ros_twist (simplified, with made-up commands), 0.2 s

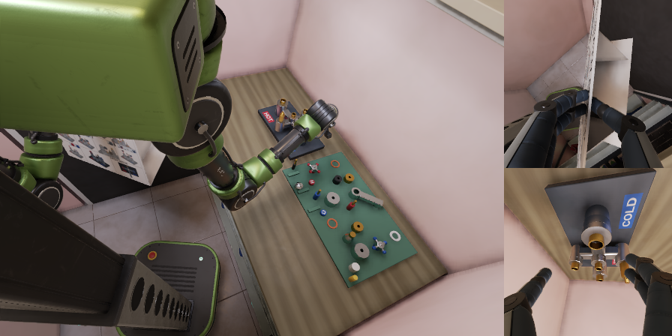R 542 -578 999, 58 15 -80, -41 90 -13, 107, tips 0 -63 146, 12 62 147, -12 61 147. L 405 223 1072, -4 29 -96, 94 -32 -13, 0, tips 0 8 145, 12 -6 145, -12 -7 146. Base. Camera -175 -321 1671, 56 -4 -82, 5 -100 8

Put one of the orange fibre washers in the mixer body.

right_twist: {linear: {x: -0.095, y: -0.137, z: -0.048}, angular: {x: -0.14, y: 0.63, z: -0.30}}
right_gripper: {position: 0.086}
right_thumb: {thumb_x: 0.000, thumb_y: 0.043, thumb_z: 0.003}
right_index: {index_x: 0.000, index_y: -0.040, index_z: 0.000}
right_middle: {middle_x: 0.000, middle_y: -0.047, middle_z: 0.003}
left_twist: {linear: {x: 0.000, y: 0.000, z: 0.000}, angular: {x: 0.00, y: 0.00, z: 0.00}}
left_gripper: {position: 0.000}
left_thumb: {thumb_x: 0.000, thumb_y: 0.000, thumb_z: 0.000}
left_index: {index_x: 0.000, index_y: 0.000, index_z: 0.000}
left_middle: {middle_x: 0.000, middle_y: 0.000, middle_z: 0.000}
cmd_vel: {linear: {x: 0.000, y: 0.000}, angular: {z: 0.00}}
